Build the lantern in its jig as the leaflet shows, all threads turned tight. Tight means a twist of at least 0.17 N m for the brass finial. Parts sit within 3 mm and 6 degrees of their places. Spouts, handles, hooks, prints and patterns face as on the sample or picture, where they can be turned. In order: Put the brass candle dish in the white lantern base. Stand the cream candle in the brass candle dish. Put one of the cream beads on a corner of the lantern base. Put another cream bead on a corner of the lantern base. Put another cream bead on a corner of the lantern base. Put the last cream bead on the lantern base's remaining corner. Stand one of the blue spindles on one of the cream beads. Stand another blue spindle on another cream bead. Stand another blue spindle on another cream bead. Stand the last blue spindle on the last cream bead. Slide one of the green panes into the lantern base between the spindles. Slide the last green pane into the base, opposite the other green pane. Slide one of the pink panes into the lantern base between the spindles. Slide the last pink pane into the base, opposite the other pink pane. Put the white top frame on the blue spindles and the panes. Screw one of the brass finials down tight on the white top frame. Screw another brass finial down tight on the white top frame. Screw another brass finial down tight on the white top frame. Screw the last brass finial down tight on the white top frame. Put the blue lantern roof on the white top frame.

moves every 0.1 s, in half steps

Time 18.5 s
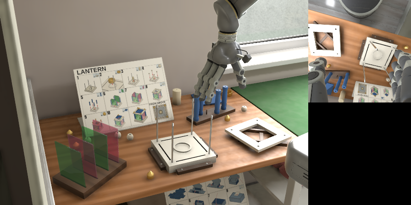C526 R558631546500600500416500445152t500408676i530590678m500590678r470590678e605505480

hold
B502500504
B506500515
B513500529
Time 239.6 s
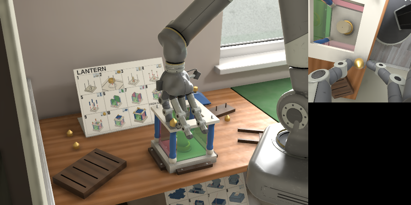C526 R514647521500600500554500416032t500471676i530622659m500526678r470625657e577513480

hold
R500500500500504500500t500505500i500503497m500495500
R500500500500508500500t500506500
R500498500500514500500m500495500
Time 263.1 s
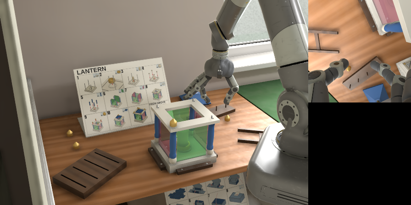C526 R560659587500600499402501518051t500461676i530621660m500536678r470625657e574527513

R542550557502434502500
R542552557502434500500
R540556557502434500500
R537556556500436500500
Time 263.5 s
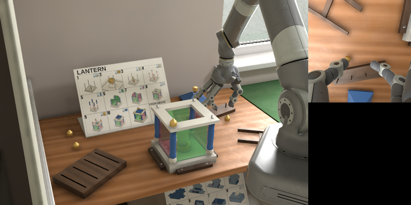C526 R569671599500600500405500468051t500461676i530621660m500536678r470625657e580536527

R537556552500440502500
R531552545502448502500
R522536530502464500500
R512520518502480500500
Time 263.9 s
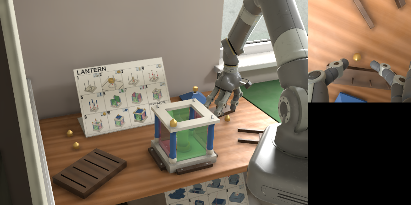C526 R576682609500600499425500433051t500461676i530621660m500536678r470625657e586546537

R505510507
hold
hold
R498498498500500500500
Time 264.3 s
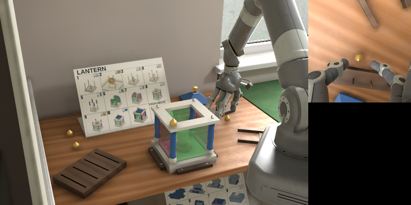C526 R577683610500600500427500432051t500461676i530621660m500536678r470625657e587547538

hold
R500502500t500506500i500503497m500495500
R502508500t500512500m500489500
R502518500t500512500m500489500
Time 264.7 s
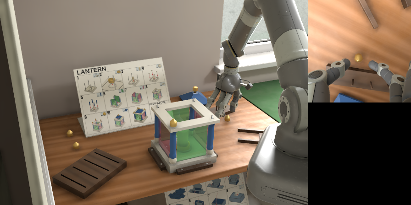C526 R577684610500600500427500432039t500468676i530621661m500530678r470625657e587547539

R502530500t500512500m500489500
R500536502
R500530502t500503499i500503497m500495499r500499501
R500518500t500504500i500504496m500497500r500501500
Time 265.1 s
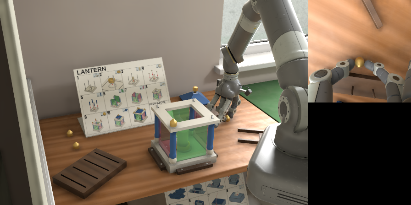C526 R577690610500600499427500432022t500476676i530620661m500522678r470624657e587551542

R500508498t500504500m500496500
Rt500502500m500497500r500499501
Rt500505498i500502499m500491497r500496504
Rt500508497i500497502m500486495r500493506
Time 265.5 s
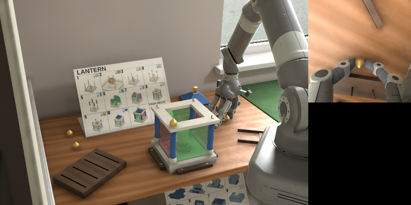C526 R577691610500600500427500432020t500478676i530620661m500521678r470622660e587551542

Ri500494505r500491507
Rt500509497i500492506m500485495r500491507
Ri500492506m500486495r500492506
Ri500493505r500492505
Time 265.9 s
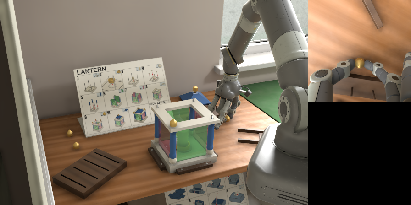C526 R577691610500600500427500432019t500478675i530609670m500520677r470612667e587551542

Rr500492505
hold
Ri500501499r500493504
hold
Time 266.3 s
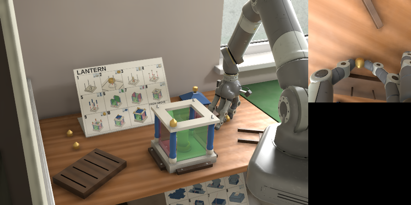C526 R577691610500600500427500432019t500478675i530605672m500520677r470603672e587551542

R500498500
R500488500r500496502
R500470500
R499442496500498500500
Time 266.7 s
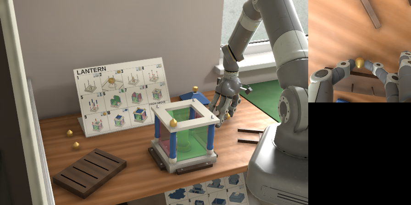C526 R577687610500600500427500432019t500478675i530603674m500520677r470599675e587550541

R496420491500496500500r500497501
R492410479500494500500
R488408468500492500500
R481408457500490500500r500498501
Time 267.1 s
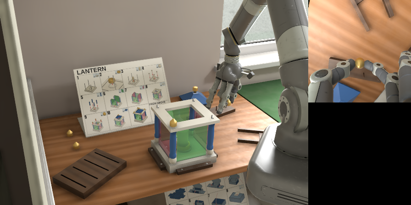C526 R575667604500600501431500428019t500478675i530603674m500520677r470596676e588538530

R478414447500486500500
R476422439498484498500
R475428434498484498500
R470434428498482500500
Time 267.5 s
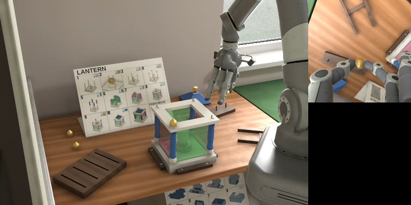C526 R569650591500600501440501420019t500478675i530603674m500520677r470595676e588525514

R468440421498480498500
R467448417500478498500
R465456413500478498500
R464462411498478498500
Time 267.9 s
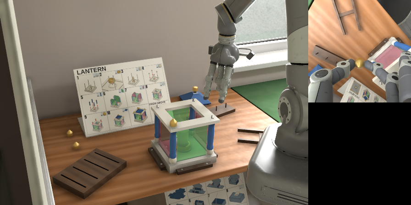C526 R562640572501600502454502411019t500478675i530603674m500520677r470595676e589516496

R464468409498476500500
R464476407498476500500
R463486403498476498500
R461498404498476498500
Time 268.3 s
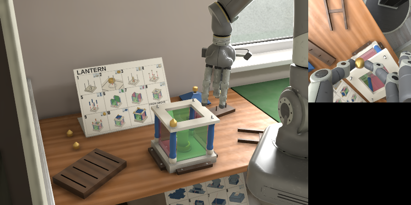C526 R554635551502600502471502404019t500478675i530603674m500520677r470595676e590511479

R462510410498476500500
R468522421498478500500
R477528435500484500500
R484528462500490500500
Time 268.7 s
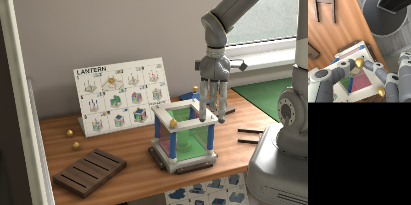C526 R548640535502600502484503401019t500478675i530603674m500520677r470595676e591510470

R493522483498496500500
hold
R500502500
hold
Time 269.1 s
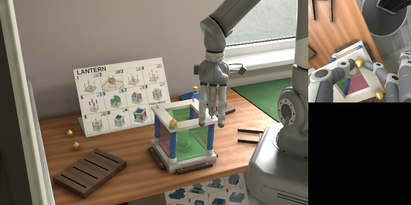C526 R547642534502600501485502401019t500478675i530603674m500520677r470595676e590510471

hold
hold
R502504502502500500500
R502508502504500499500
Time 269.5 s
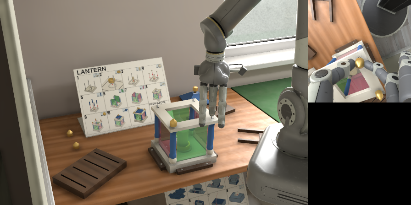C526 R548643534502600502485503401019t500478675i530603674m500520677r470595676e590510471

R502510500
R500510500
R500510500
R500510500
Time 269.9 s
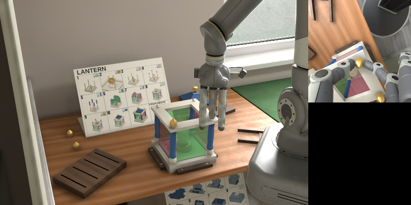C526 R548645534502600503485503401019t500478675i530603674m500520677r470595676e590510473

R500508500
R500506500
R500504500
hold
hold
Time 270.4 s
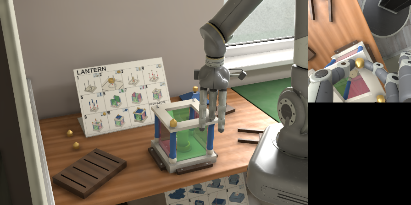C526 R548646535502600503485503401019t500478675i530603674m500520677r470595676e589511474

R500500502498506502500t500512496m500482493
R500500502496512503500m500481492
R500500502496524503500t500513495m500480492
R500500502496536503500
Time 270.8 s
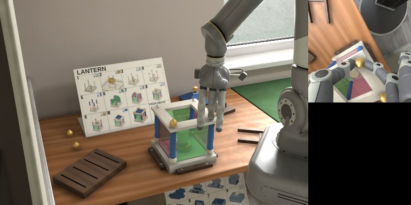C526 R548646535501600501479502402018t500478675i530603674m500520677r470595676e589511474

R500500502498562502500
R500500502498586500500
R500500502500596500500
R502500502500598500500
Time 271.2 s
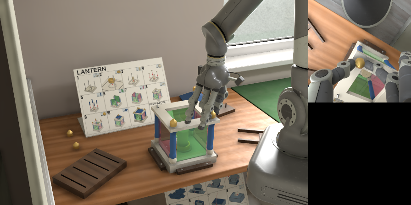C526 R548647535500600500426500433018t500479675i530603674m500520677r470595676e589511475

R502500502500598500500
R500500502500596500500
R502500502500596500500
R502500502500598500500
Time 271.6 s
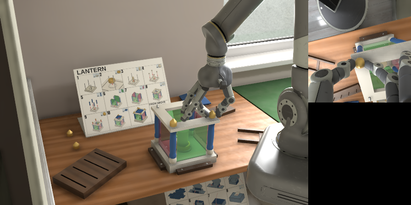C526 R548647535500600500400500501018t500479675i530603674m500520678r470595676e589511475

R502500502500598500500
R502500502500598500500
R502500502500596500500
R502500502500596500500
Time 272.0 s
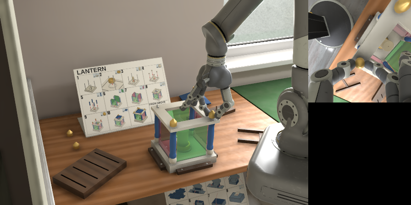C526 R548647535500600500427500569018t500479675i530603674m500520678r470595676e589511475

R502500502500598500500
R502500500502598500500
R502500500502596500500
R504500499500596500500
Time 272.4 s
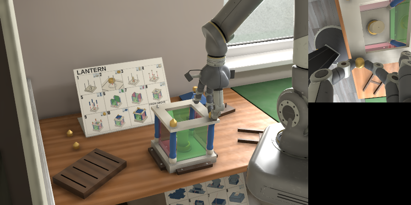C526 R548647535500600500493500600018t500479675i530603674m500520678r470595676e589511474

R504500499500598500500
R502500500500598500500
R502500500500598500500
R502500500500598500500
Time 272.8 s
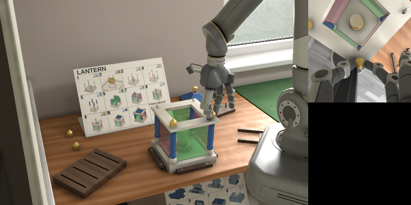C526 R548647534500600500555500584018t500479675i530603674m500520677r470595676e589511474

R502500500502598500500
R502500498502598500500
R502500498500598500500
R502500500500598500500
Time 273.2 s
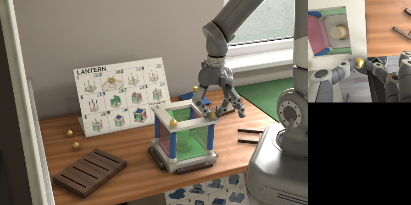C526 R548647534500600500599500515018t500478675i530603674m500519677r470595676e589511474

R500500500500598498500
R500500500500598498500
R500500500500596500500
R500500500500596500500
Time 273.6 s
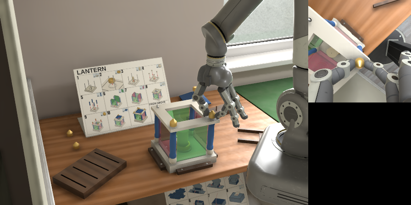C526 R548647534500600500588500452018t500478675i530603674m500520677r470595676e589511474

R500500500500580500500
R500500500500540500500
R502498500500510500500
hold
